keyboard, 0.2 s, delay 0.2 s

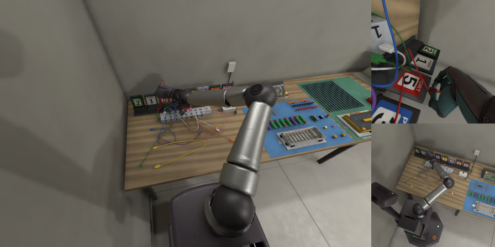R -142 597 723, -21 34 92, -98 -5 -20, 2, tips 14 35 106, 18 58 109, 7 46 63, -10 43 55, -22 42 51. Base. Camera 762, 0 79 61, 100 0 0

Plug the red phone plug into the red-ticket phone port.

> d1 f2 w1 q1 x2 B 0 0 0.1
